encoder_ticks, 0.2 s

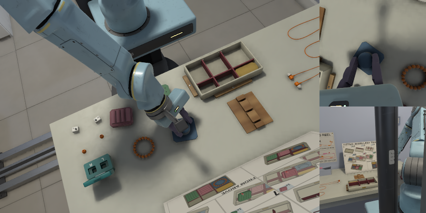R joints 43 45 41 130 22 -15 119, 528 -19 807, 48 27 -84, 49 -87 0, 35. Torso joints 464. Base. Camera 749 -83 1419, -45 7 -89, 40 91 -13
2534,2562,2512,3531,2293,1880,3397,35,464,0,0,2048

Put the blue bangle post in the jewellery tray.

2534,2562,2512,3531,2293,1880,3397,30,464,0,0,2048
